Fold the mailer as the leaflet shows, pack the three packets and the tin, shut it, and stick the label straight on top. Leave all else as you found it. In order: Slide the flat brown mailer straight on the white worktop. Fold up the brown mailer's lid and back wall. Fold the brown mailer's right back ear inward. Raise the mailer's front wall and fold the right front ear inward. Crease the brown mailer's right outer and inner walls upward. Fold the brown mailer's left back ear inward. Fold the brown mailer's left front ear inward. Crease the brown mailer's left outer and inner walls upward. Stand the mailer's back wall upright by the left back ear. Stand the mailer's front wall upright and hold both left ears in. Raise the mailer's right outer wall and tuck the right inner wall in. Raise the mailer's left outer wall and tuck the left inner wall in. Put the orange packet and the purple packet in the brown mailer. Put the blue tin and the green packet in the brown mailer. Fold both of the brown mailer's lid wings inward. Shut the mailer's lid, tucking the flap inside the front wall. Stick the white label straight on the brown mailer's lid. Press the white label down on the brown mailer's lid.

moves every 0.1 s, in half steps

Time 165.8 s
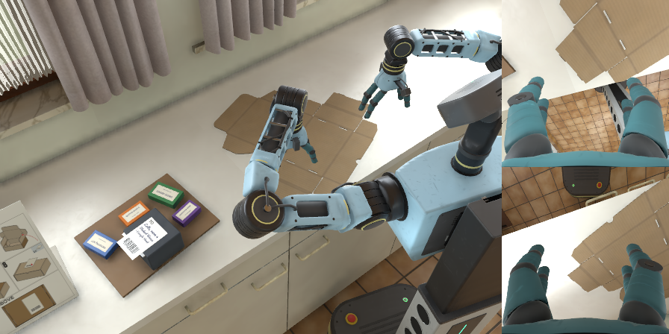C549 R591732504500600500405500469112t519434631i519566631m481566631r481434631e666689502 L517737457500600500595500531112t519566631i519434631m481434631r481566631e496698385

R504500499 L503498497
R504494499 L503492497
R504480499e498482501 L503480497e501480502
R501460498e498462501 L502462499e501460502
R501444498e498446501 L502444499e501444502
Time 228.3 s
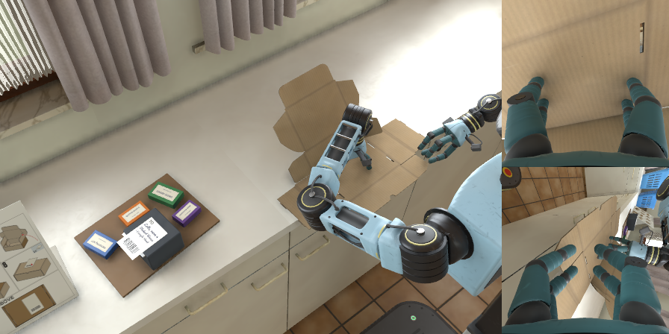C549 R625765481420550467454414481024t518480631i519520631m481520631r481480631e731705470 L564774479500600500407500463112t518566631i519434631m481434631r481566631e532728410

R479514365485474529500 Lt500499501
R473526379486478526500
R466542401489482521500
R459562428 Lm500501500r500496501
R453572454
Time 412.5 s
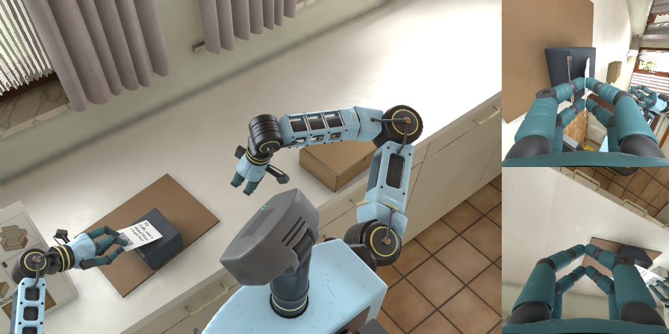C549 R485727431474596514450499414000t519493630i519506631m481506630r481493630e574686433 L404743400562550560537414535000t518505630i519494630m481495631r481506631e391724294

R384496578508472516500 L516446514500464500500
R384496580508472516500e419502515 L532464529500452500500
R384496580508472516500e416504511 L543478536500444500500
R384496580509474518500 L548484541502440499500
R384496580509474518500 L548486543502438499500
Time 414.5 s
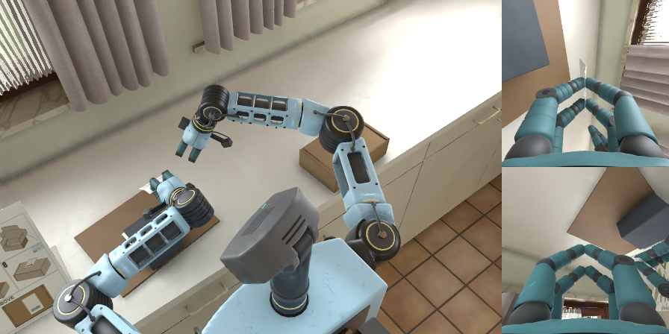C549 R446727458454588510479500402000t519493630i519506631m481506630r481493630e545689436 L431730432447550569469413540000t518505630i519494630m481495631r481506631e404719345

hold
hold
hold
hold
L501498498 B499497500
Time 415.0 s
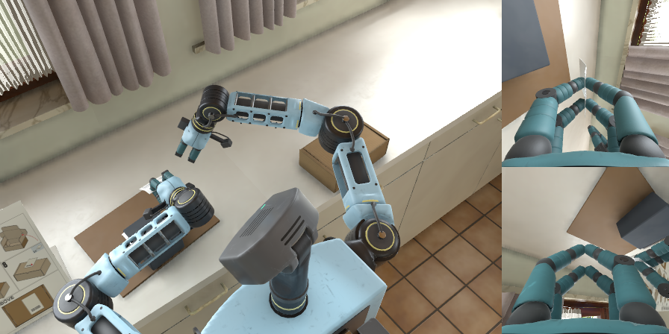C549 R445727458454588510479500402000t519493630i519506631m481506630r481493630e545689436 L431730432447550568469413540000t518505630i519494630m481495631r481506631e404719345

B498491500
B496483500
B495477500
B493471500
B491464500
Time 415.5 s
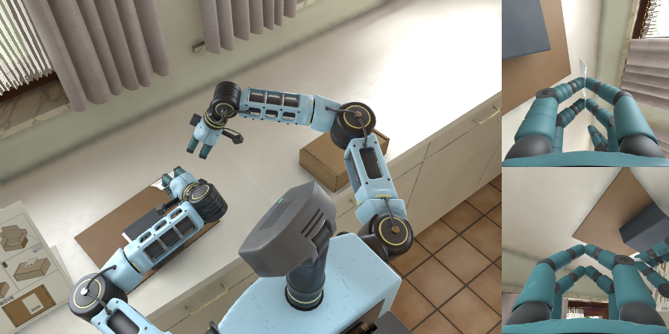C549 R455727462454588510479500402000t519493630i519506631m481506630r481493630e555689440 L440730435447550568469414540000t518505630i519494630m481495631r481506631e414719349

B490459500
B490454500
B488449500
B487445500
B486441500
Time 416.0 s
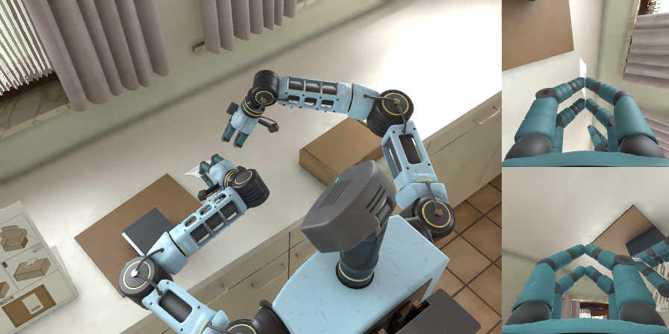C549 R480727472454588510479500402000t519493630i519506631m481506630r481493630e580689450 L465730445447550568469414540000t518505630i519494630m481495631r481506631e439719359

B486438500
B485436500
B484434500
B484433500
B484433500
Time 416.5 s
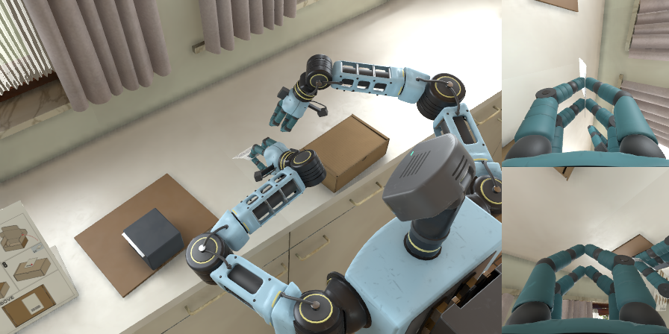C549 R514727485454588510479500402000t519493630i519506631m481506630r481493630e614689463 L499730459447550568469413540000t518505630i519494630m481495631r481506631e473719372

B484433500
B485434500
B485436500
B485438500
B486441500
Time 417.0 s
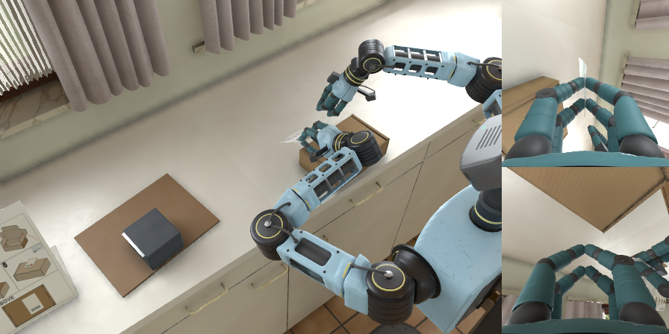C549 R548727499454588510479500402000t519493630i519506631m481506630r481493630e648689477 L534730473447550568469414540000t518505630i519494630m481495631r481506631e507719386

B487445500
B488449500
B489453500
B490458500
B492464500
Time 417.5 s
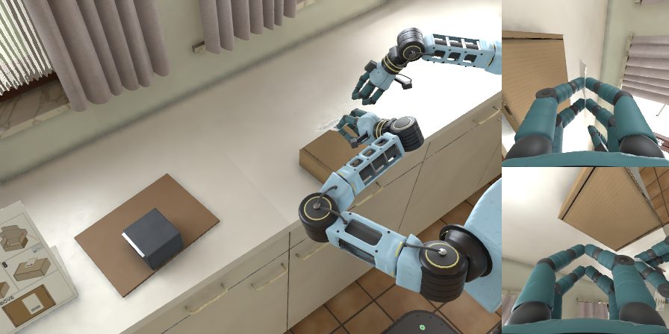C549 R575727509454588510479500402000t519493630i519506631m481506630r481493630e674689487 L560730483447550568469413540000t518505630i519494630m481495631r481506631e533719396

B493471500
B495477500
R497498495 B496483500
B498490500
hold
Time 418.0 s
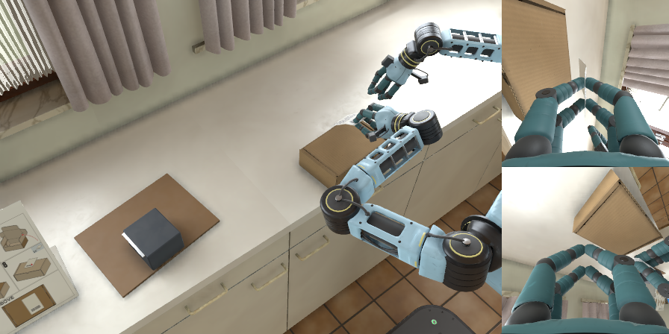C549 R586727514454588510479500402000t519493630i519506631m481506630r481493630e685689492 L571730488447550568469413540000t518505630i519494630m481495631r481506631e544719401

hold
L497504497
L499524504500498500500e498492501
L501548510500496500500e499484502
L499560513e499480502
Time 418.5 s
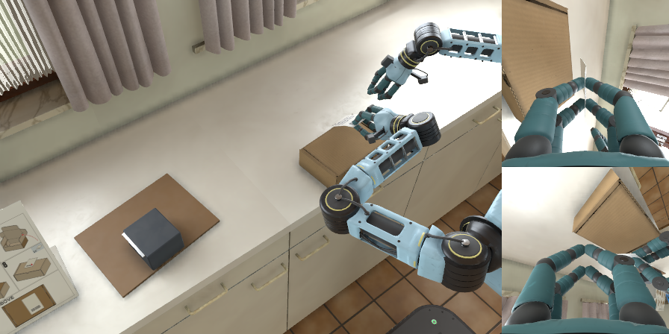C549 R585726513454588510479500402000t519493630i519506631m481506630r481493630e685689492 L570733488446550568469413539000t518505630i519494630m481495631r481506631e544718401

L498560509e499480502
L498550501e498484501
R495502495500498500500 L502542493e501490502
R466522488501488504500 L507536488e501488502
R435546480501478510500 L511536485e498484501
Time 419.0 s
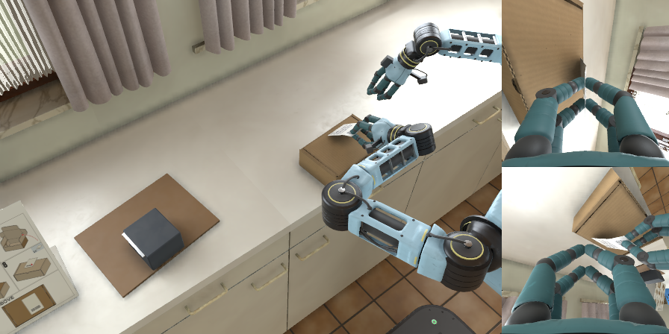C549 R584727513453588509480500402000t519493630i519506631m481506630r481493630e684690492 L571744489446550567469413539000t518505630i519494630m481495631r481506631e544715401

R409564474502468514500 L511536485e501480504
R397572471502466516500 L509536485e506478509
R397574469502466516500 L509536487e504476507
R405572467502470514500 L509534487500498500500e507476511
R420568463503480510500 L508524490e506486509
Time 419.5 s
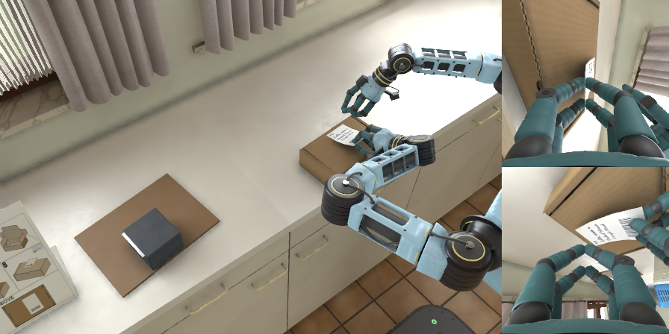C549 R564741508445584498503499400000t519493630i519506631m481506630r481493630e669699490 L572751487445550567469413539000t518505630i519494630m481495631r481506631e544710402

R439564462 Le503490505
R461552471
R481540482
R494532491501500502500
R499528496
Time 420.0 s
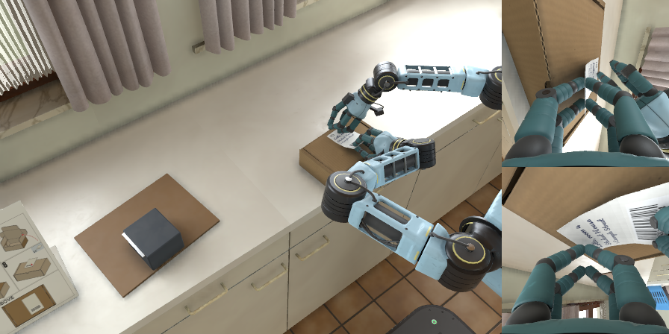C549 R556752503443582496507500400000t519493630i519506631m481506630r481493630e662705487 L573753486445550567468413539000t518505630i519494630m481495631r481506631e545709403

R501520498
hold
Rt500507497i500490495m500490495r500510495
Rt500511495i500484491m500483491r500517491
Rt500512494i500482490m500481490r500519490
R502510499t500512495
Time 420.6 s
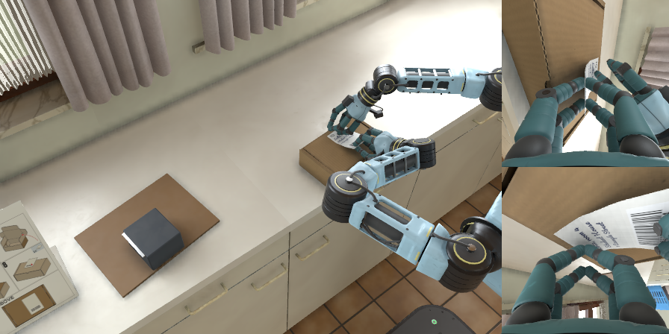C549 R556753503443582496507500400000t518494629i519505630m481505630r481495629e662706487 L573753486445550567468413539000t518505630i519494630m481495631r481506631e545709403

Lt500496498i500508496m500510495r500490495
Rm500481490r500519491 Lt500501500i500500501m500499500r500499500
Lt500502500i500498500m500498500r500502500
Ri500482491 Lt500504500i500496500m500496500r500504500
Rm500480490r500519490 Lt500510500i500489499m500489499r500512499
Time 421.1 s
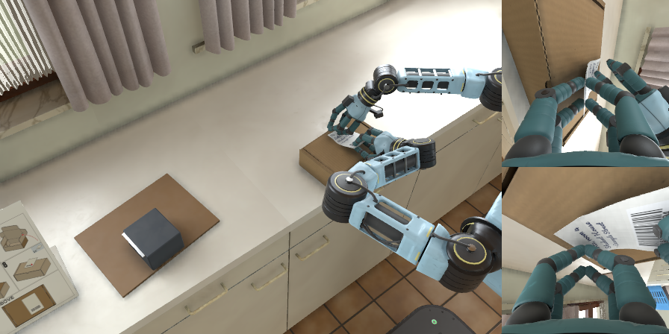C549 R556753503443582496507500400000t518494630i519505630m481505630r481495630e662706487 L573753486445550567468413539000t518508630i519492631m481492631r481507631e545709403

Rt500512495r500520490 Lt500511500i500489500m500487499r500511500
Lt500507500i500492500m500488499
Li500497500m500492499
Rm500479489 Lr500501500
Lt500500501m500494500
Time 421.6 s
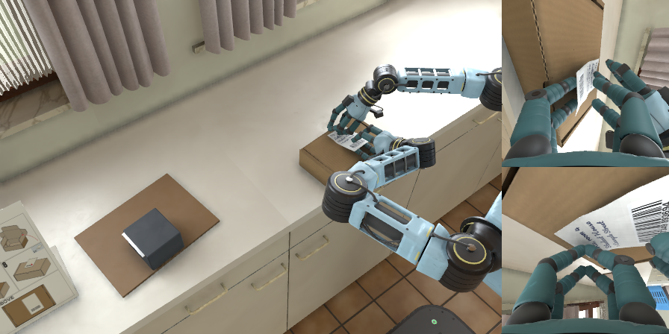C549 R556753503443582496507500400000t518495630i519505630m481506631r481495631e662706487 L573753486445550567468413538019t518518630i519482631m481482630r481518631e545709403

L503502497500502500500
Lm500494501
L503502497
hold
L503502497m500494502
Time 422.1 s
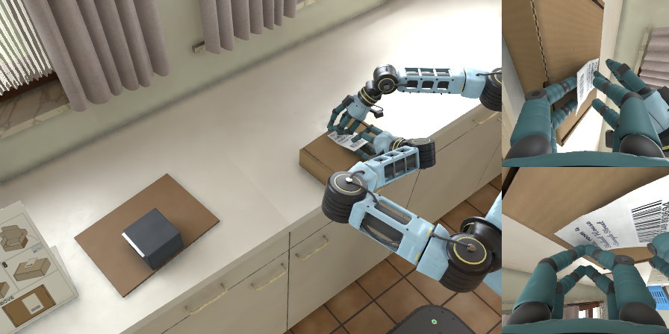C549 R556753503443582496507500400000t518495630i519505630m481505631r481495631e662706487 L573752486445550567468413538019t518518631i519482631m481482630r481518631e544709403

L505500495
L508500492
L510500489
L511498487m500496501
L514498484
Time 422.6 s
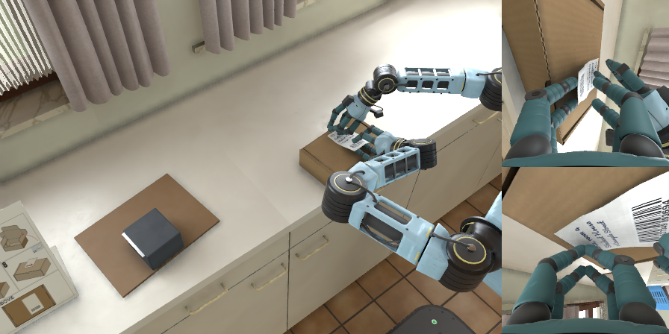C549 R556753503443582496507500400000t518495630i519505630m481505631r481495631e662706487 L573752485445550567468413538019t518518631i519482631m481480632r481518631e544709403

L516496481m500497500e501488504
L521496478e505480505
L523496476m500498500e503476503
Lm500502499e503482503
L506500492m500504499
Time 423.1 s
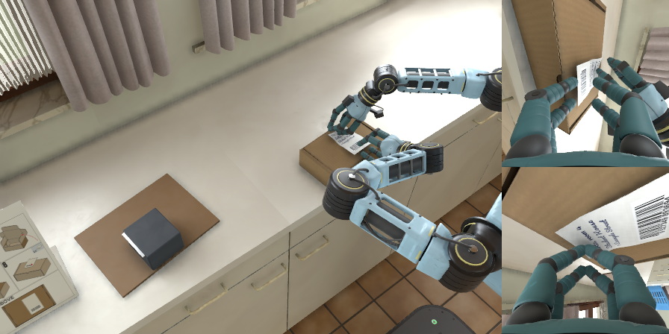C549 R556753503443582496507500400000t518495630i519505630m481505631r481495631e662706487 L577752481446550568469413539019t518518631i519482631m481478632r481518631e545706403

hold
hold
hold
hold
L498492461t500512499i500488500m500489500r500512500e493474487
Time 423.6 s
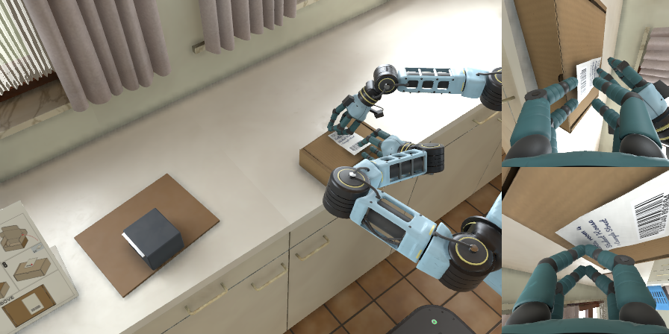C549 R556753503443582496507500400000t518495630i519505630m481505631r481495631e662706487 L577752481446550567468413539019t518518631i519482631m481481631r481518631e545705403

L496484422t500524499i500476500m500477500r500524500e477464467
L489476395498500499500t500526500i500474500m500474500r500526500e463462446
R501510498 L479470388492500494500i500481500e459470428
R508510492 L457462398484498488500e444470397
R514512484 L436456411475498482500e444468372
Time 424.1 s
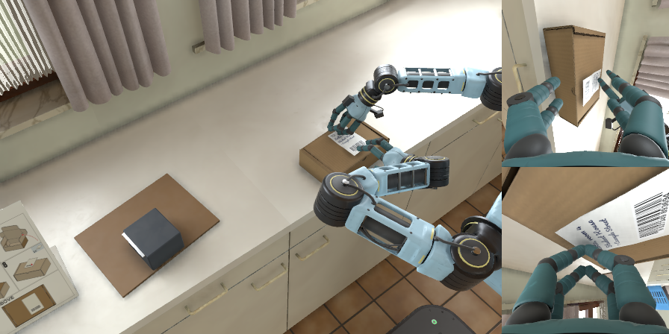C549 R556753503443582496507500400000t518495630i519505630m481505631r481495631e662706487 L574747463447553566466415541073t518545631i519456631m481456631r481544631e538699392

R523512476 L421450419469498477500e447482351
R527512470 L415446421466500474500
R529512468t501512494 L414444423466500472500
R527512468 L414444423466500472500
R527514470 L412444426466500472500
